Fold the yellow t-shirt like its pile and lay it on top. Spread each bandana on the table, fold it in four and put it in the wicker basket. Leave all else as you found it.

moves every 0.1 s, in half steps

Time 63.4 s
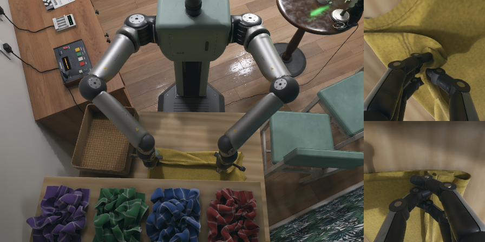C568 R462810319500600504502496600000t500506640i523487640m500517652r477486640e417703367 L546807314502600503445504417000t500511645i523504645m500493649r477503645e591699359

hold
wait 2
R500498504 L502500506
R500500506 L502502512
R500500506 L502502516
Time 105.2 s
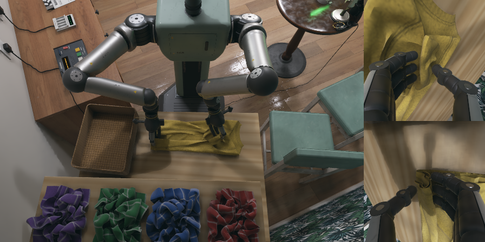C568 R462807347499587451503549587025t500478644i523520646m500520646r477520646e398706378 L544804354522588457541452422024t500522645i523480646m500480646r477480647e570686360

R502502518520500500500 L494500518516500510500
R502500516520500500500 L492500518516500510500
R500500516520500500500 L492500518516500508500
R500502518520500500500 L494502518518500508500
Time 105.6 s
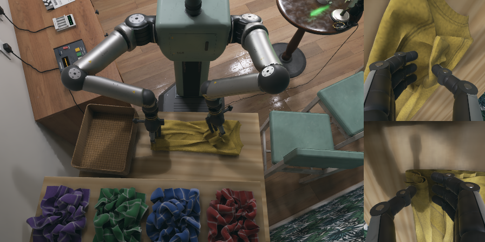C568 R462807351499594465503535594025t500478644i523520646m500520646r477520646e398704379 L543804357516594468543465417024t500522645i523480646m500480646r477480647e579685361

R500502520520500500500 L492502518518500510500
R502502520520500500500 L492502520518500510500
R502502522522500500500 L492502522520500510500
R502502522522500500500e506492496 L492502524520500512500
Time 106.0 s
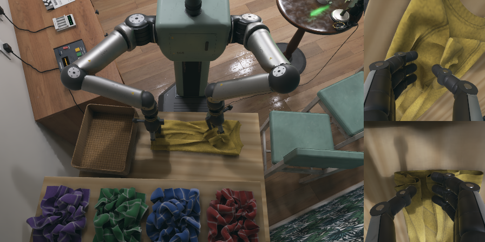C568 R462808356500598480503520598025t500478644i523520646m500520646r477520646e398704379 L540805362509598482545480413024t500522645i523480646m500480646r477480647e588686362

R500502520522500500500 L494502522520500512500
R500502516522500500500 L494502518520500510500
R502500512520500500500 L496500512516502508500
R502496506514498500500 L500496506512506506500
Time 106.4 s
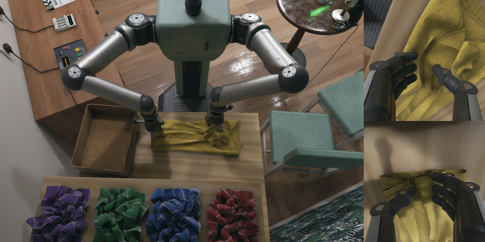C568 R463809359500600496503504600025t500478644i523520646m500520646r477520646e399703378 L539805366502600496545496411024t500522645i523480646m500480646r477480647e596688364

R500488500508500500500 L502490502508510504500
R500476498 L506478500502514502500
R500464496 L510466500500516500500
R502452494 L514456498500516500500e518466522
